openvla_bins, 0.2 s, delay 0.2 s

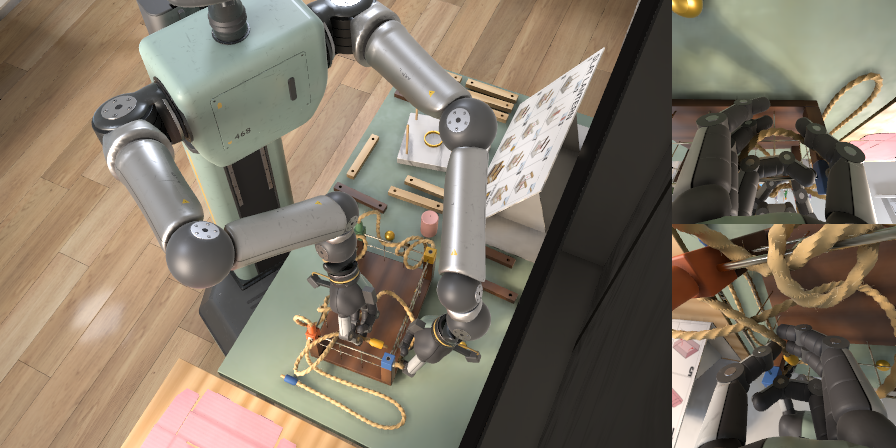R 48 220 1438, 21 80 55, 50 -58 64, 3, tips 0 -12 146, 23 2 142, 0 10 146, -23 -21 97. L 146 263 1457, -37 42 83, -38 75 -54, 26, tips 0 23 145, 23 -25 146, 0 -21 147, -23 22 97. Base. Camera 1442, -6 -52 -85

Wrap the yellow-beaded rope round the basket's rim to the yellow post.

128 128 128 128 128 128 0 128 128 128 128 128 128 128 128 128 128 128 128 127 121 117 127 126 128 53 128 128 128 128 128 128 128 128 128 128 128 128 128 128 128
